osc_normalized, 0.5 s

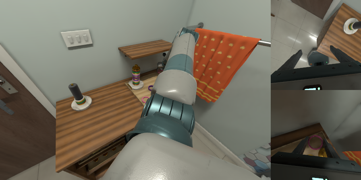R 213 -1070 51, 25 -59 -77, -92 -39 0, 67. L 602 -27 305, 0 0 -100, 0 -100 0, 128. Base. Head -66 41. Camera 88 -82 603, 30 -69 -66, -92 -40 0

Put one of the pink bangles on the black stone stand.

[-0.028, 0.739, 0.028, -0.007, 0.005, 0.205, 0.05, 0.000, 0.000, 0.000, 0.000, 0.000, 0.000, -1.00, 0.000, 0.000, 0.000, 0.000, 0.000]
